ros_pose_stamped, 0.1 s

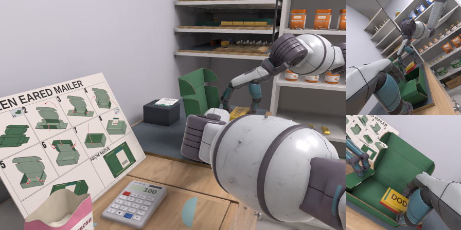R 660 -94 120, 7 0 -100, 100 1 7, 46, tips 21 25 153, 30 91 154, 6 92 155. L 673 124 91, 17 -58 -79, -16 78 -61, 70, tips 21 -13 153, 30 -103 155, 6 -103 154. Base. Camera 466 859 422, 40 -86 -31, -90 -43 1
right_pose: {position: {x: 0.6596, y: -0.0941, z: 0.1204}, orientation: {x: 0.702, y: 0.711, z: 0.022, w: 0.026}}
right_gripper: {position: 0.0457}
right_thumb: {thumb_x: 0.0211, thumb_y: 0.0253, thumb_z: 0.1531}
right_index: {index_x: 0.0296, index_y: 0.0905, index_z: 0.1544}
right_middle: {middle_x: 0.0060, middle_y: 0.0924, middle_z: 0.1547}
left_pose: {position: {x: 0.6727, y: 0.1239, z: 0.0906}, orientation: {x: -0.105, y: 0.941, z: -0.316, w: 0.055}}
left_gripper: {position: 0.0703}
left_thumb: {thumb_x: 0.0211, thumb_y: -0.0126, thumb_z: 0.1528}
left_index: {index_x: 0.0300, index_y: -0.1031, index_z: 0.1546}
left_middle: {middle_x: 0.0058, middle_y: -0.1034, middle_z: 0.1544}
base: {forward: 0.0000, left: 0.0000, turn_left: 0.000}

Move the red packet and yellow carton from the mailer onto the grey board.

right_pose: {position: {x: 0.6609, y: -0.1509, z: 0.1204}, orientation: {x: 0.702, y: 0.711, z: 0.023, w: 0.025}}
right_gripper: {position: 0.0307}
right_thumb: {thumb_x: 0.0229, thumb_y: 0.0427, thumb_z: 0.1499}
right_index: {index_x: 0.0293, index_y: 0.0808, index_z: 0.1531}
right_middle: {middle_x: 0.0057, middle_y: 0.0858, middle_z: 0.1531}
left_pose: {position: {x: 0.6727, y: 0.1233, z: 0.0912}, orientation: {x: -0.105, y: 0.941, z: -0.316, w: 0.055}}
left_gripper: {position: 0.0707}
left_thumb: {thumb_x: 0.0212, thumb_y: -0.0124, thumb_z: 0.1528}
left_index: {index_x: 0.0300, index_y: -0.1033, index_z: 0.1546}
left_middle: {middle_x: 0.0058, middle_y: -0.1038, middle_z: 0.1545}
base: {forward: 0.0000, left: -0.0001, turn_left: 0.000}
